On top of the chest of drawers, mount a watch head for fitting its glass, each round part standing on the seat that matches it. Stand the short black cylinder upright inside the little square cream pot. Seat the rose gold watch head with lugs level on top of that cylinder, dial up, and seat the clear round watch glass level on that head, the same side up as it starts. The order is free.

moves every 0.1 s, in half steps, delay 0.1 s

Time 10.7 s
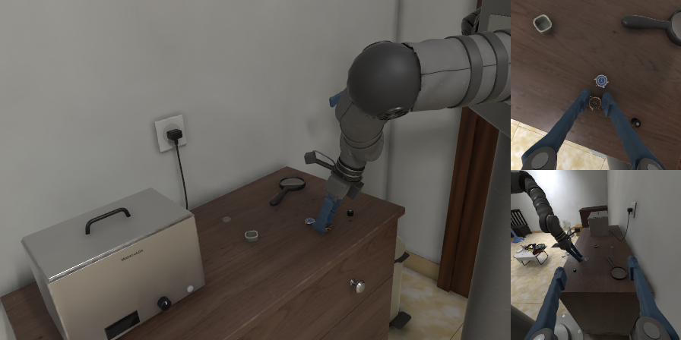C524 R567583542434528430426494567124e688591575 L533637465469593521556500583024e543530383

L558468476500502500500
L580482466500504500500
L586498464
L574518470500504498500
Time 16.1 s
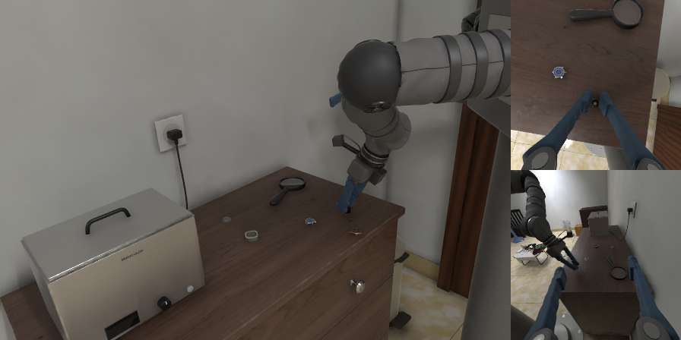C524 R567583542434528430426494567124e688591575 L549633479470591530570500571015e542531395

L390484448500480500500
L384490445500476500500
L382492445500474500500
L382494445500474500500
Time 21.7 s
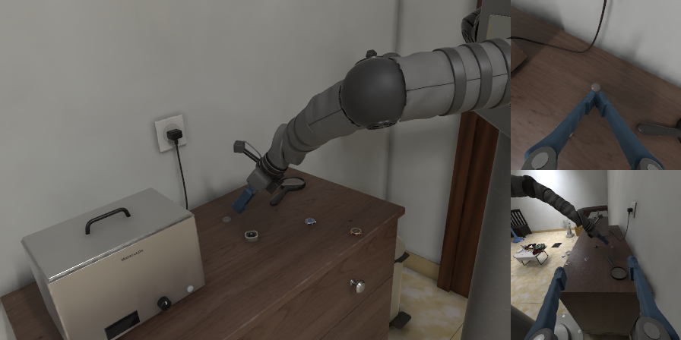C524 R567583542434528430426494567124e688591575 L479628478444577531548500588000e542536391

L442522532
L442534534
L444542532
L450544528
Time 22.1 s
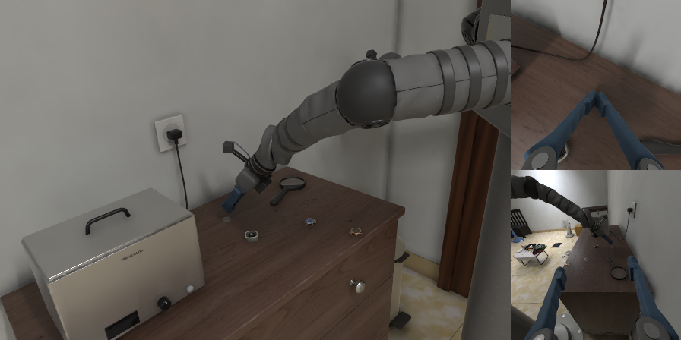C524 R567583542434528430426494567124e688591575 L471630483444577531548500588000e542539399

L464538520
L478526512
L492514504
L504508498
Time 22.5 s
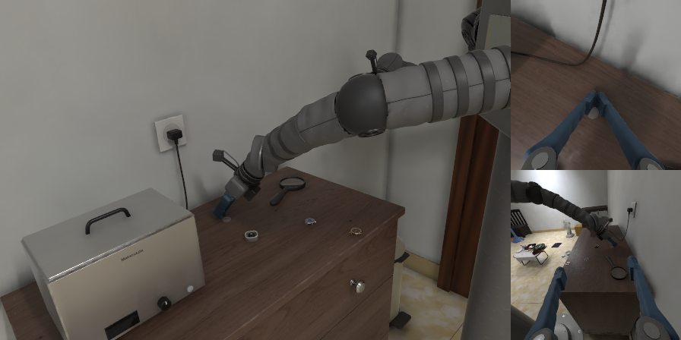C524 R567583542434528430426494567124e688591575 L464637486444577531548500588000e544545408

L518504490
L532504480502500502500
L544504474502500504500
L552504470502500504500
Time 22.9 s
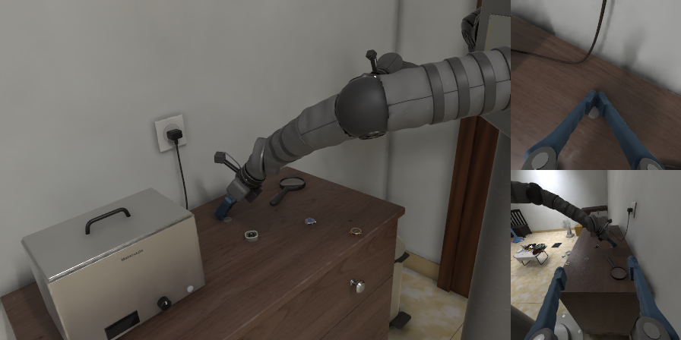C524 R567583542434528430426494567124e688591575 L466637485443576531548500588000e543545406

L556504470502500504500
L558504470504500504500
L558504468504500504500
L558504468
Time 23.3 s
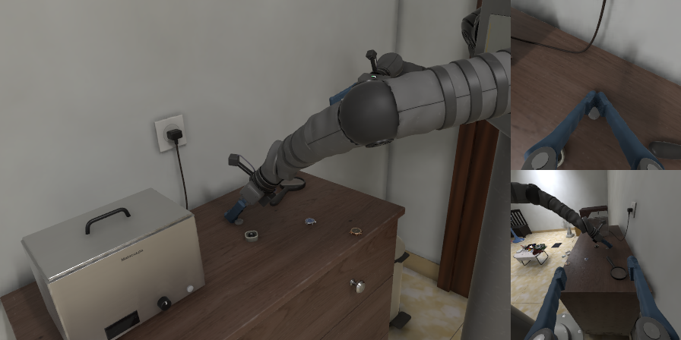C524 R567583542434528430426494567124e688591575 L474637481441574532548500588000e543545396

L560504468502502502500
L560504468502500502500
L558504468502500504500e508508450
L558504468502500504500
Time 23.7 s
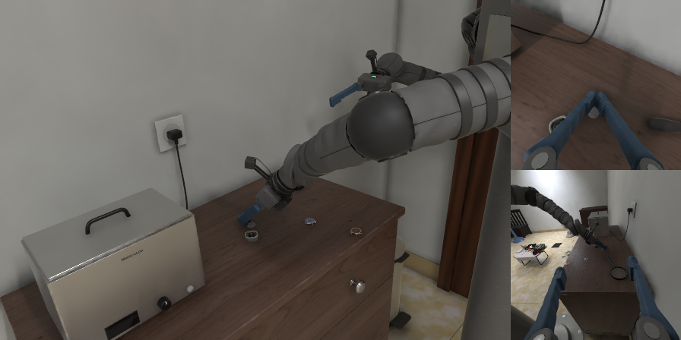C524 R567583542434528430426494567124e688591575 L483637476439572534548500588000e544547386

L558504468502500504500
L558504468502500504500
L556504468502500504500
L558504468
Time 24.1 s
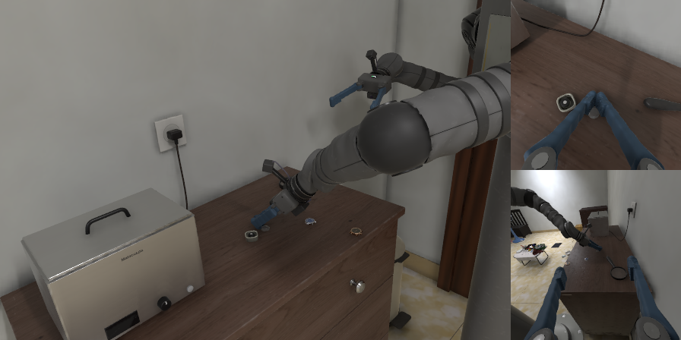C524 R567583542434528430426494567124e688591575 L492637471437569535548500588000e546549378

L556504468502500502500
L558504468502500504500
L558504468502500504500
L558506468502500504500
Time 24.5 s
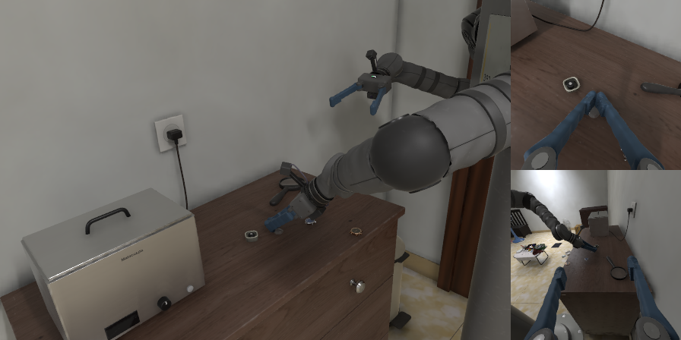C524 R567583542434528430426494567124e688591575 L501637466435567536548500588000e549552370

L558506468
L558506468502500504500
L558506466
L558506468502500504500
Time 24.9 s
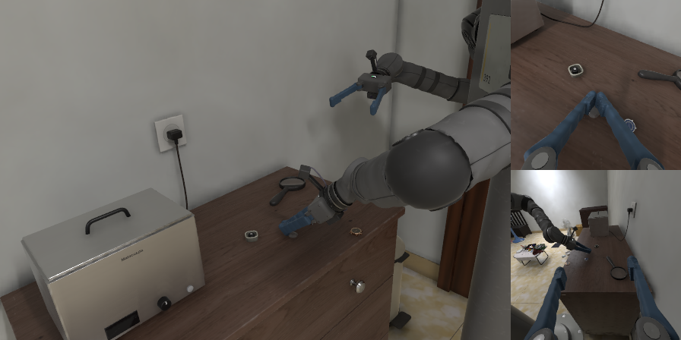C524 R567583542434528430426494567124e688591575 L510637462433565537548500588000e552555364

L558506468502500502500
L558506468502500502500
L558506466502500502500
L558504466502500504500
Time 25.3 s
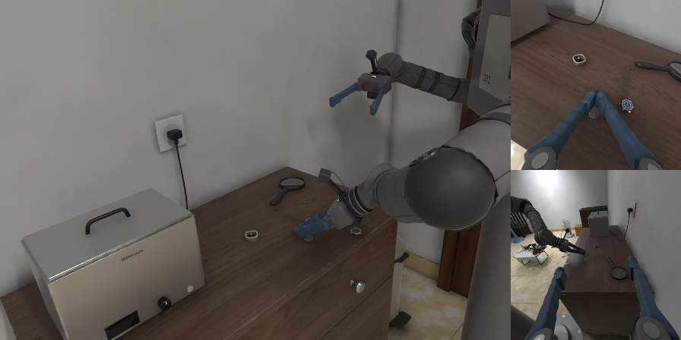C524 R567583542434528430426494567124e688591575 L519636457431562538548500588000e556559358

L558506468502500504500e526516468
L558506468
L558504468502500502500
L556504468502500502500
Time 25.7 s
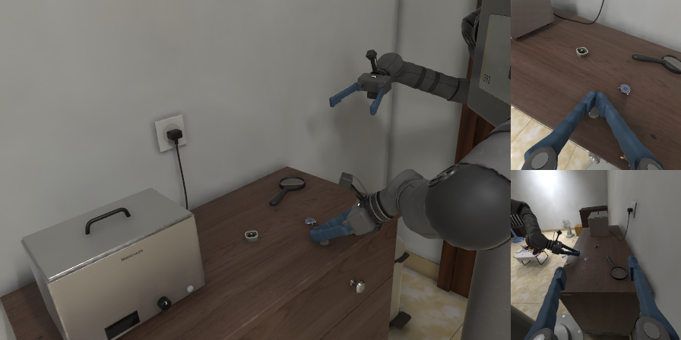C524 R567583542434528430426494567124e688591575 L528636452429559539548500588000e561562352

L550504470
L542504476500500502500
L532504482
L520504488500500502500
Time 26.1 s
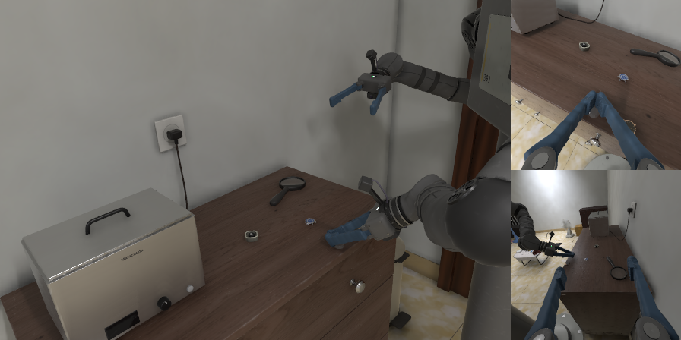C524 R567583542434528430426494567124e688591575 L536636447428558540548500588000e565564347

L510500494502500502500
L502496500504502504500
L498490504510508512500
L494486506516512522522
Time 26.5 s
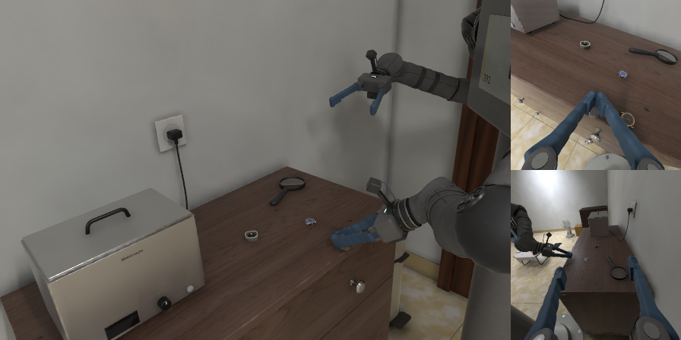C524 R567583542434528430426494567124e688591575 L538636446428556540548499588000e567565346

L496486506522516528500
L498486506524518530500
L500486508526518532500e520512486
L500486508526518532500
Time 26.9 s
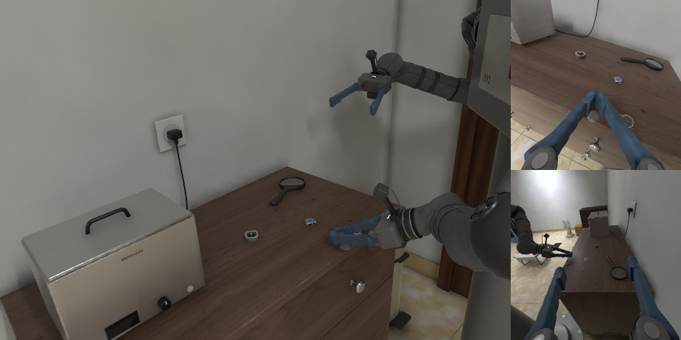C524 R567583542434528430426494567124e688591575 L537634447425542551555498584000e570567342

L500486508526518532500
L500488508526518532500
L500488508526518532500
L502490508526520532500
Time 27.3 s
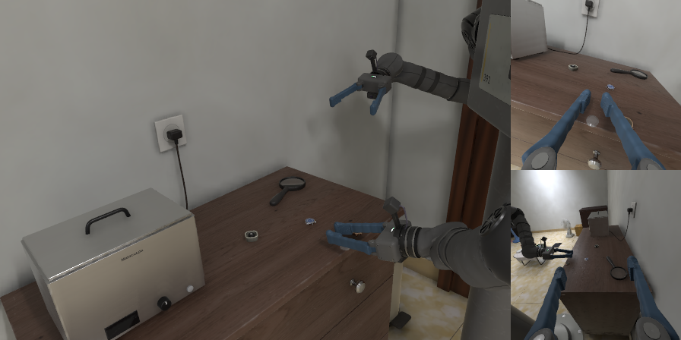C524 R567583542434528430426494567124e688591575 L537632448424520562563497578022e573569341

L504490508524518532500
L504494506524518530500
L504496506520514524500
L504498504514510518500
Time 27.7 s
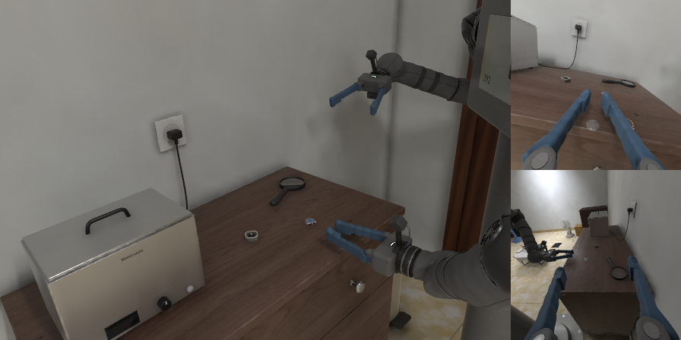C524 R567583542434528430426494567124e688591575 L537630449430498571571498570022e574574343

hold
hold
hold
hold
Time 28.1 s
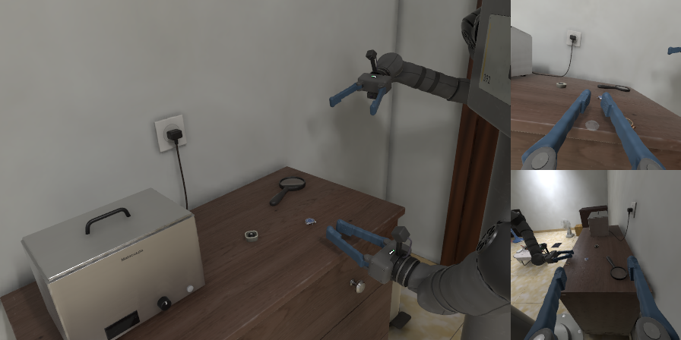C524 R567583542434528430426494567124e688591575 L538630450433488574574500567022e575577345

L498506500
L498514500
L498524502
L500528502e498514516
L500526500
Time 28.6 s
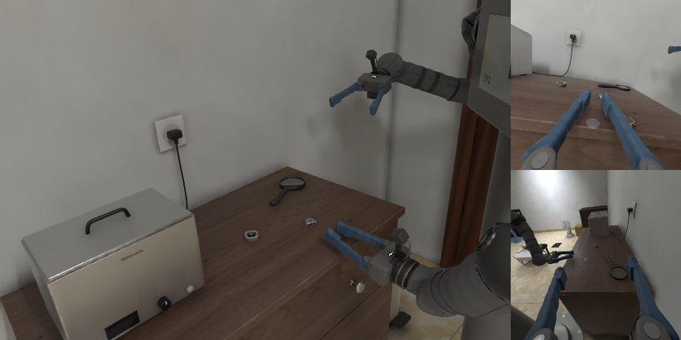C524 R567583542434528430426494567124e688591575 L537632450433488574574500567022e575578346

L500518500
L500510500
hold
hold
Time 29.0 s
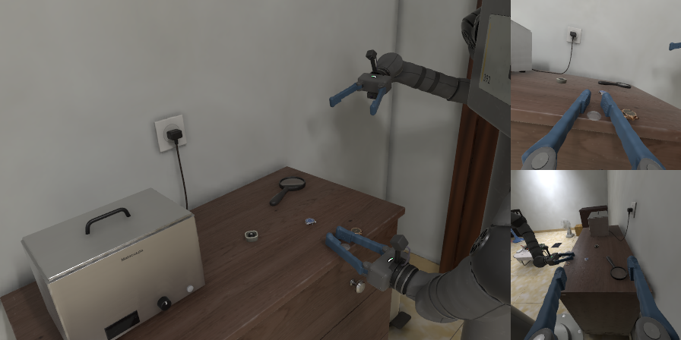C524 R567583542434528430426494567124e688591575 L537635450433488574574500567022e575580348

L500502500500500500490
L500502500500500500490
L500502500500500500490
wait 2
L500502498498500498487
hold
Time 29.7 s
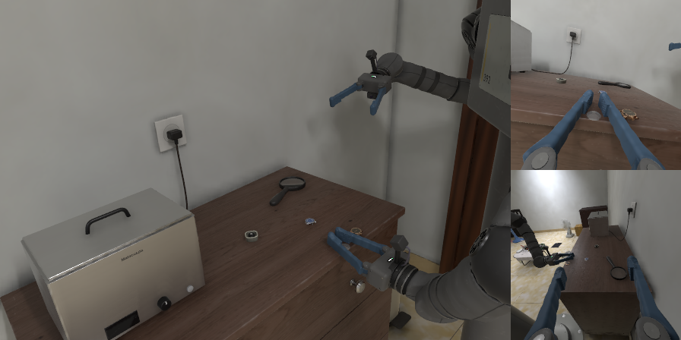C524 R567583542434528430426494567124e688591575 L537635450434487574574500567012e575580348

hold
L500502498500500500500
hold
hold
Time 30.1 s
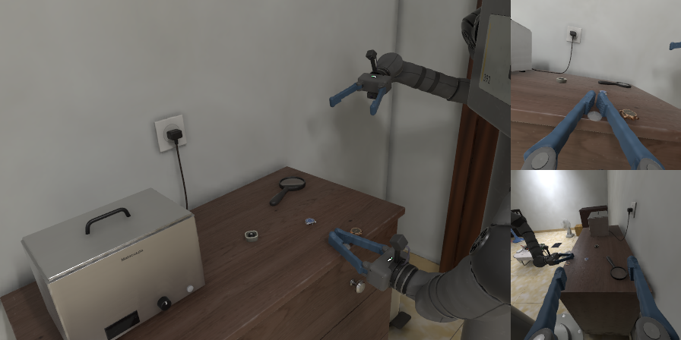C524 R567583542434528430426494567124e688591575 L537635450434488574574500567003e575579348

hold
L502492502
L506480508
L518468528
L530460552
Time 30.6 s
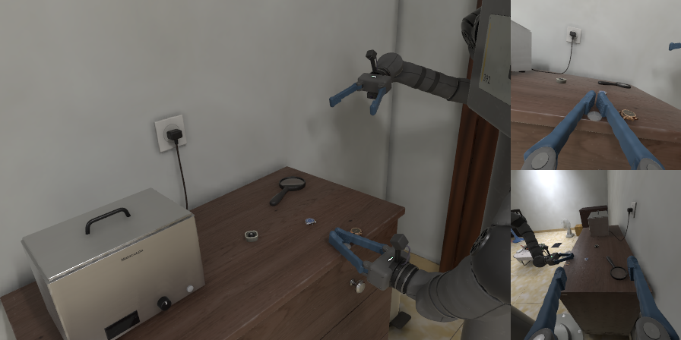C524 R567583542434528430426494567124e688591575 L538634450433488574574500567003e575579347

L542464570
L544472572e490522536
L536484556
L522490538
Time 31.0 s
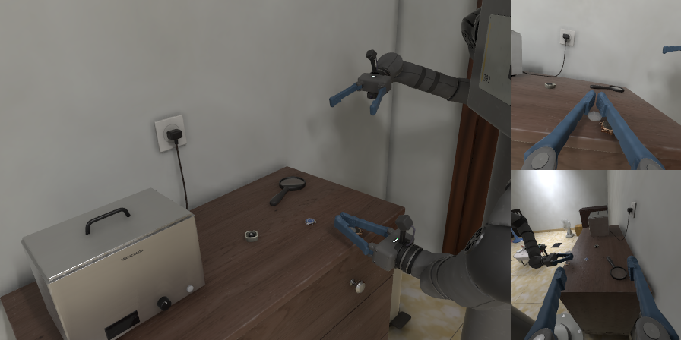C524 R567583542434528430426494567124e688591575 L543628460433488574574500567003e574581350

L512496520
hold
hold
hold
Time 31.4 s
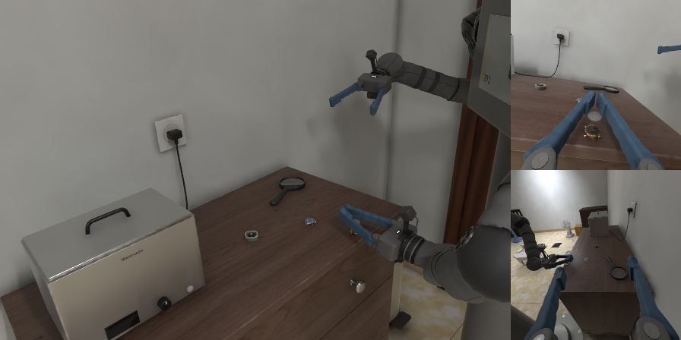C524 R567583542434528430426494567124e688591575 L546627465433488574574500567003e573583353

hold
L500504498
L502510498
L502518496
L504524496
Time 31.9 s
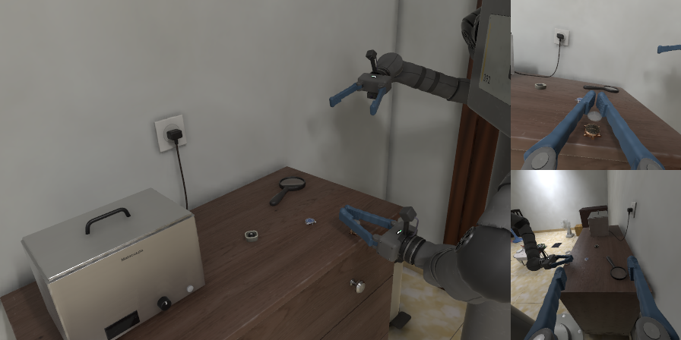C524 R567583542434528430426494567124e688591575 L546628464434488574574500567003e573583353

L502526496
L502522498
L500516500
hold
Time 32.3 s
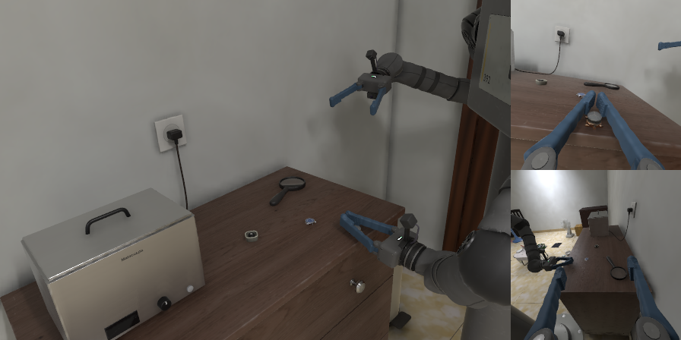C524 R567583542434528430426494567124e688591575 L546632464434488574574500567003e574585354

hold
L500502500
hold
hold
L500500500500500500512
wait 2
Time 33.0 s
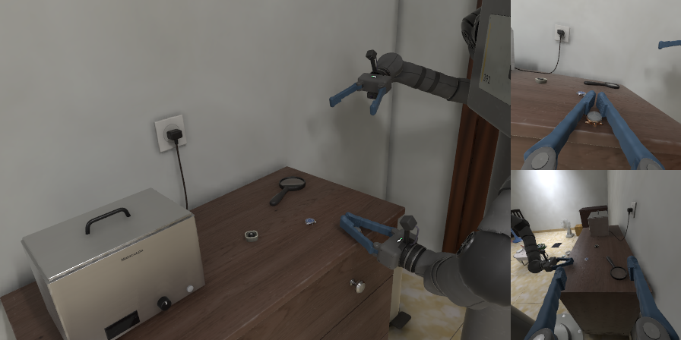C524 R567583542434528430426494567124e688591575 L547633464434488574574500567003e575586355

hold
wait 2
L500496500
L502488500498500498500
L500482498492498490500
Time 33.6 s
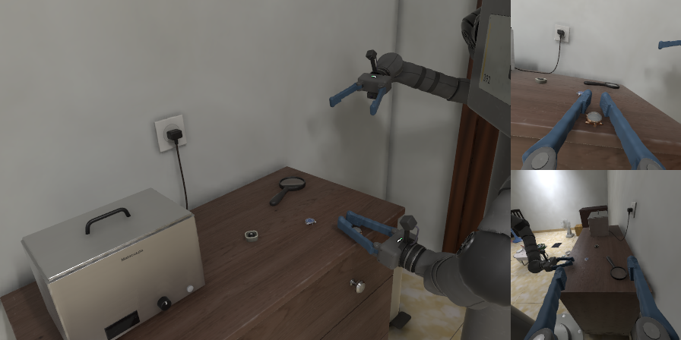C524 R567583542434528430426494567124e688591575 L547633464434488574574500567018e575586355

L500482498482496480500
L500484498474494472524e478450474
L502486498470494466500
L504488496468494464500
